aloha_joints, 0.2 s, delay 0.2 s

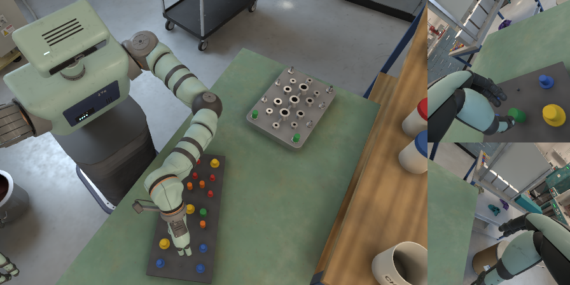R joints 155 95 -93 104 -123 116 -169, 508 -325 334, 0 0 -100, 98 -21 0, 81, tips 13 -10 103, 18 89 104, 3 90 105. L joints 105 26 -62 74 83 -93 80, 658 -63 74, -1 0 -100, -96 28 1, 25, tips 12 -21 104, 20 -58 105, 5 -58 105. Torso joints 103. Base. Camera 845 -125 908, -37 35 -86, 68 74 1
[1.832, 0.462, -1.077, 1.285, 1.456, -1.616, 1.403, 0.31, 0.012, -0.021, 0.104, 0.020, -0.058, 0.105, 0.005, -0.058, 0.105, 2.710, 1.657, -1.630, 1.808, -2.145, 2.027, -2.946, 1.00, 0.013, -0.010, 0.103, 0.018, 0.089, 0.104, 0.003, 0.090, 0.105, 0.103, 0.000, 0.000, 0.000]

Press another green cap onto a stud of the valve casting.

[1.828, 0.469, -1.077, 1.294, 1.456, -1.617, 1.405, 0.31, 0.012, -0.020, 0.104, 0.020, -0.058, 0.105, 0.005, -0.058, 0.105, 2.710, 1.657, -1.631, 1.808, -2.145, 2.027, -2.946, 1.00, 0.013, -0.010, 0.103, 0.018, 0.089, 0.104, 0.003, 0.090, 0.105, 0.103, 0.000, 0.000, 0.000]
